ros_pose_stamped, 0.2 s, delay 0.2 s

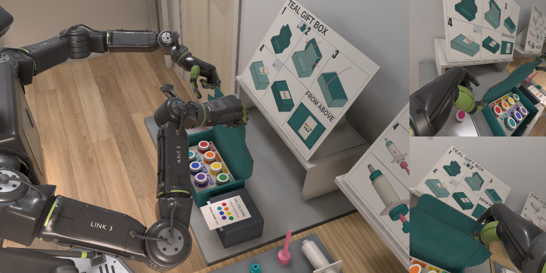R 598 -55 236, 49 13 -86, 87 1 50, 4, tips 15 34 125, 15 62 125, 6 44 74, -10 40 66, -21 39 60. L 612 184 155, -17 -80 -57, -98 21 0, 24, tips 15 -20 124, 15 -74 126, 7 -43 74, -10 -40 66, -21 -39 60. Base. Camera 227 -794 951, 26 68 -68, 93 -36 -1
right_pose: {position: {x: 0.5980, y: -0.0553, z: 0.2364}, orientation: {x: 0.666, y: 0.698, z: 0.226, w: 0.136}}
right_gripper: {position: 0.0035}
right_thumb: {thumb_x: 0.0151, thumb_y: 0.0344, thumb_z: 0.1247}
right_index: {index_x: 0.0153, index_y: 0.0623, index_z: 0.1253}
right_middle: {middle_x: 0.0063, middle_y: 0.0436, middle_z: 0.0743}
right_ring: {ring_x: -0.0098, ring_y: 0.0401, ring_z: 0.0662}
right_little: {little_x: -0.0214, little_y: 0.0393, little_z: 0.0601}
left_pose: {position: {x: 0.6116, y: 0.1844, z: 0.1549}, orientation: {x: 0.559, y: -0.688, z: 0.292, w: 0.359}}
left_gripper: {position: 0.0242}
left_thumb: {thumb_x: 0.0147, thumb_y: -0.0195, thumb_z: 0.1243}
left_index: {index_x: 0.0147, index_y: -0.0741, index_z: 0.1256}
left_middle: {middle_x: 0.0066, middle_y: -0.0434, middle_z: 0.0738}
left_ring: {ring_x: -0.0097, ring_y: -0.0401, ring_z: 0.0658}
left_little: {little_x: -0.0215, little_y: -0.0391, little_z: 0.0597}
base: {forward: 0.0000, left: 0.0000, turn_left: 0.000}

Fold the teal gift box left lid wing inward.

right_pose: {position: {x: 0.5768, y: -0.0550, z: 0.2320}, orientation: {x: 0.637, y: 0.677, z: 0.302, w: 0.210}}
right_gripper: {position: 0.0000}
right_thumb: {thumb_x: 0.0151, thumb_y: 0.0422, thumb_z: 0.1247}
right_index: {index_x: 0.0160, index_y: 0.0577, index_z: 0.1255}
right_middle: {middle_x: 0.0062, middle_y: 0.0436, middle_z: 0.0744}
right_ring: {ring_x: -0.0099, ring_y: 0.0402, ring_z: 0.0656}
right_little: {little_x: -0.0212, little_y: 0.0393, little_z: 0.0601}
left_pose: {position: {x: 0.6116, y: 0.1845, z: 0.1551}, orientation: {x: 0.559, y: -0.688, z: 0.292, w: 0.359}}
left_thumb: {thumb_x: 0.0148, thumb_y: -0.0196, thumb_z: 0.1243}
left_index: {index_x: 0.0147, index_y: -0.0732, index_z: 0.1255}
left_middle: {middle_x: 0.0065, middle_y: -0.0435, middle_z: 0.0740}
left_little: {little_x: -0.0213, little_y: -0.0391, little_z: 0.0598}
base: {forward: 0.0001, left: 0.0000, turn_left: 0.000}
